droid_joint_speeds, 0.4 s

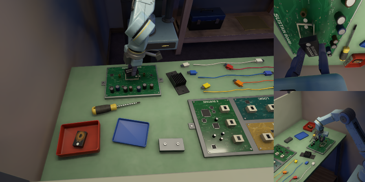R joints -5 31 -15 100 -16 53 52, 578 -85 79, 6 -16 -99, 95 30 0, 33. Torso joints 464. Camera 1055 -79 570, -61 1 -79, 5 100 -3

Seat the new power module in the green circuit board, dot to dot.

[-0.11, 0.08, -0.18, 0.11, 0.13, -0.07, 0.56, 1.00, 0.000]
